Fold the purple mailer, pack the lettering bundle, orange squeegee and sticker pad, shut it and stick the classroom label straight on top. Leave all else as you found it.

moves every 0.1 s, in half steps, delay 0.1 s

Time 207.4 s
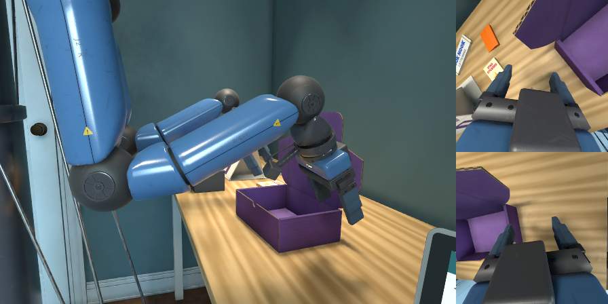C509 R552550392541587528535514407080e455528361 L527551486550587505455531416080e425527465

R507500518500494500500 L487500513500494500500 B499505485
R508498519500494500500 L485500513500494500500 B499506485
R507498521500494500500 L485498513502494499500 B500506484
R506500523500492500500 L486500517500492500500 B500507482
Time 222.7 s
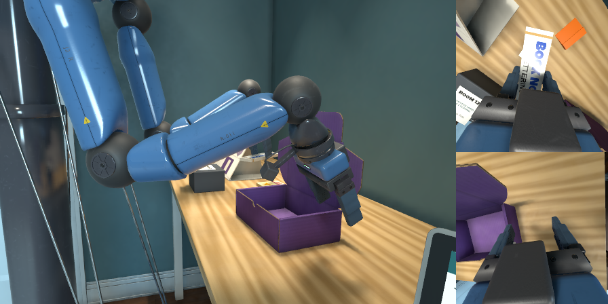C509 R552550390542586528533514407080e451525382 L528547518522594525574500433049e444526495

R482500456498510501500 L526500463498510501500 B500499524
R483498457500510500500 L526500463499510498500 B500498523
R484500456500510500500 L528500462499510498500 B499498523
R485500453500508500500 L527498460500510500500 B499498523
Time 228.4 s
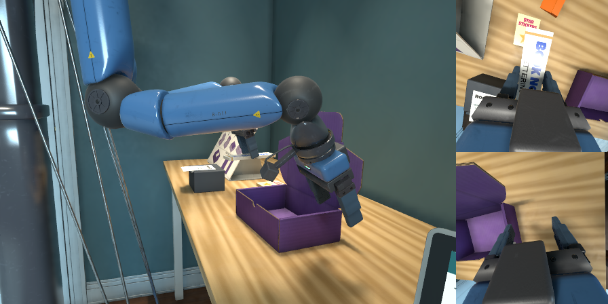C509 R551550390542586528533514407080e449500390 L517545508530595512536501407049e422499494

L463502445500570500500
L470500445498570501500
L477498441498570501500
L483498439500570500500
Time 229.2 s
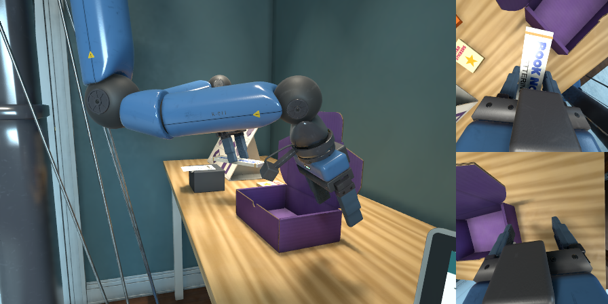C509 R551550390542586528533514407080e449500390 L508544481524595479435500424049e413500493

L543496405497560500500
L557500399500552500500
L564508398500538500500
L566518401500524500500
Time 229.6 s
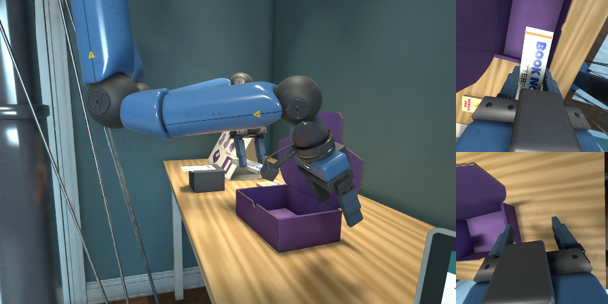C509 R551550390542586528533514407080e449500390 L518544459513595470409499460049e429497490

L565528405
L560534412500500497500
L548530432500496497500
L533522455
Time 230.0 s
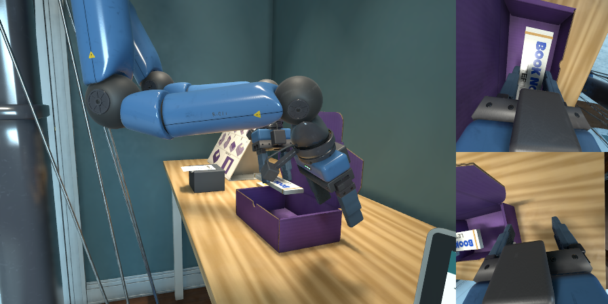C509 R551550389542586528533514407080e449500390 L531551439510595469406500467049e447490481

L516512479
hold
L498500501500498500500
hold
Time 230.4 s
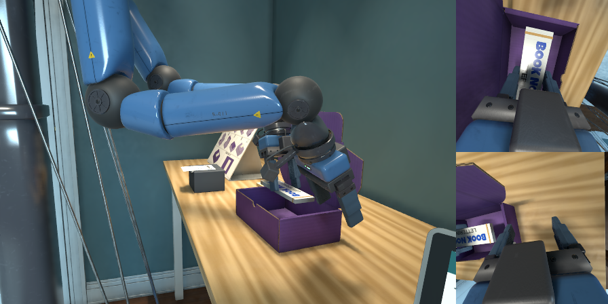C509 R551550389542586528533514407080e449500390 L535553434511595469406500465049e453486478

hold
L501520502500498500500
L504542502
L503560500
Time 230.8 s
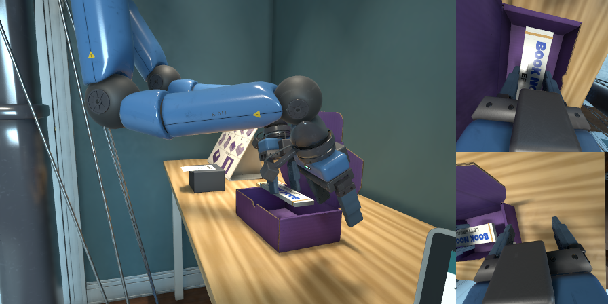C509 R551550389542586528533514407080e449500390 L534557435511595470407500464049e453486477

L501566502
L498560501
L500544500
L500534500
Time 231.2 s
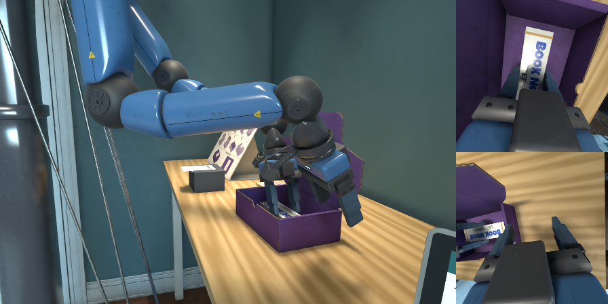C509 R551550390542586528533514407080e449500390 L535569435511595470407500464049e458483476

L500524500
L500512500
hold
hold
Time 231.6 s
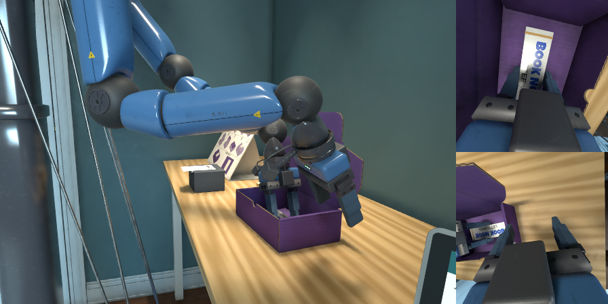C509 R551550389542586528533514407080e449500390 L535575435511595470407500464049e462479475

hold
L500500500500500500513
hold
L500498500
hold
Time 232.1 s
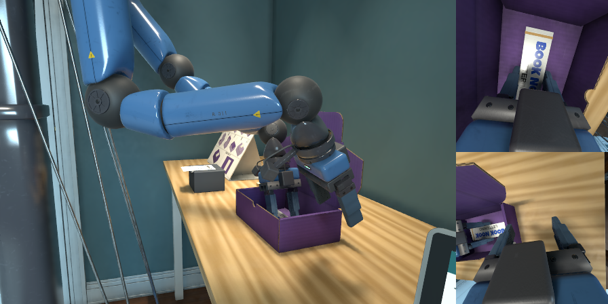C509 R551550389542586528533514407080e449500390 L535575435511595470407500464051e463479474

hold
hold
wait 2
L500496500
L500478500
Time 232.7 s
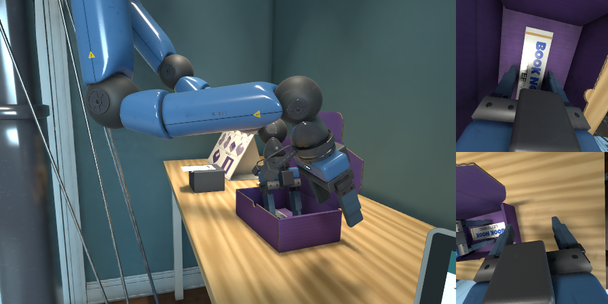C509 R551550390542586528533514407080e449500390 L535574435511595470407500464062e462479475

L500454500
L498428501
L495412504
L475416520496502501500
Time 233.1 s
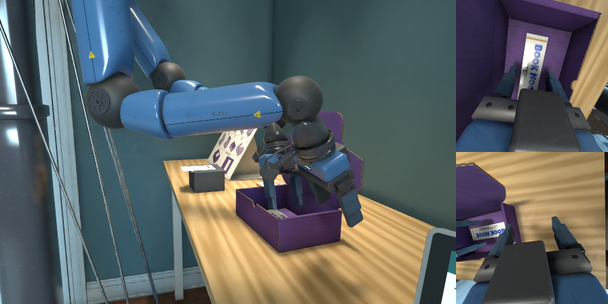C509 R551550390542586528533514407080e449500390 L535562435512595470407500464062e456484477

L453430541491504505500
L441450567485506504500
L440466588481504502500
L446480601483494498500
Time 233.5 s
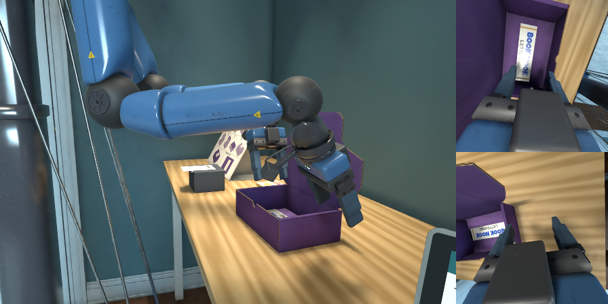C509 R551550389542586528533514407080e449500390 L525548446509592462406496467062e443492484

L457490605490484490500
L470500602499468480500
L485506592508452475500
L497510575516444472500
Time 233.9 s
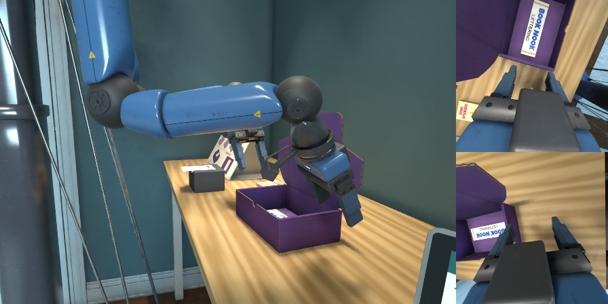C509 R551550390542586528533514407080e449500390 L517547469526588461413504451062e425498492

L508510560521442469500
L521510550526442468500
L533508543527446467500
L542506535526458471500
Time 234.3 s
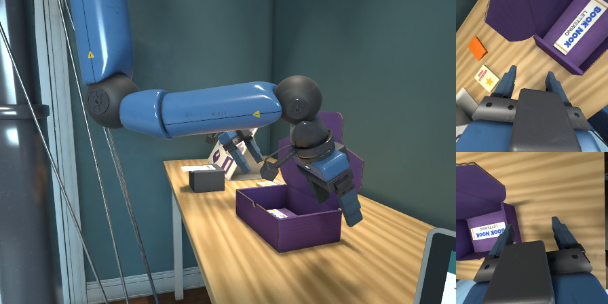C509 R551550389542586528533514407080e449500390 L520549481556582493445531422062e408500493

L544504528521468478500
L528500516510482487500
L508500504
L500500500
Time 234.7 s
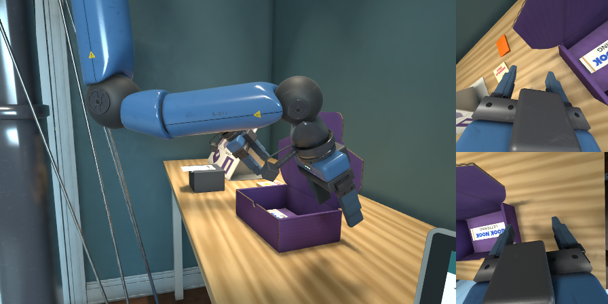C509 R552550389542586528533514407080e449500390 L527549486566574514466546418062e409500492

hold
hold
R501500502 L498500501
R503500503 L498500504 B500500498
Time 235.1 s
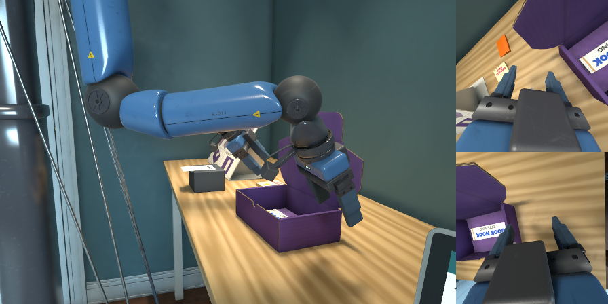C509 R551550390542586528533514407080e449500390 L527549486566574514466546418062e409500492

R502500506500498500500 L498500504500498500500 B500500496
R503498510 L498500507 B500501495
R505498512500498500500 L495500509500498500500 B500501494
R506498513500496500500 L493500511500496500500 B500501493
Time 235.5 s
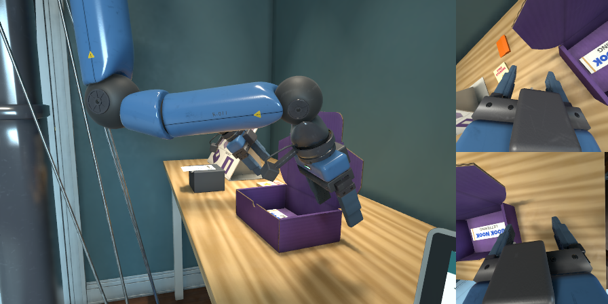C509 R552550390542586528533514407080e449500390 L527549486566574514466546418062e410500493

R506500516500496500500 L493500514 B500501492
R505500519500496500500 L493498516500496500500 B500502490
R507500521500496500500 L493498516500494500500 B500502489
R509500524500494500500 L491500518500494500500 B500501488
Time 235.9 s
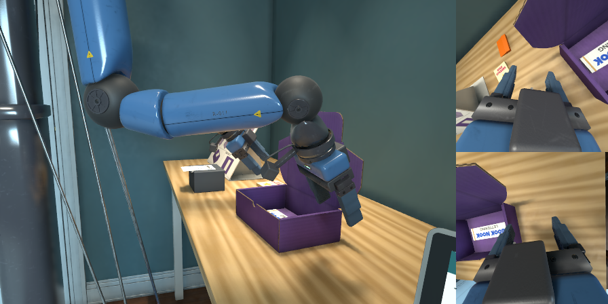C509 R551550390542587528533514407080e448500389 L527549487566574514466546418062e409500493

R510500525500494500500 L491500520500494500500 B500501487
R512498527500494500500 L491500520500494500500 B500502485
R511498530500492500500 L489500522500494500500 B500503484
R511500532500492500500 L488500526500494500500 B500502483
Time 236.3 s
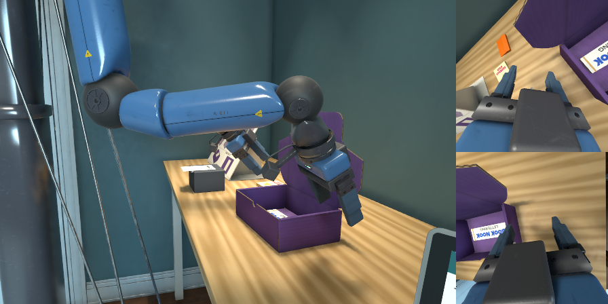C509 R552550390542587528534514407080e449499388 L527549487566574514467546418062e410500494

R511500535500494500500 L487498529500492500500 B500502483
R512498534500492500500 L487498529502492499500 B500502482
R514498535502492499500 L486500527502492499500 B500503481
R515500537502492499500 L484500528500492500500 B500503480
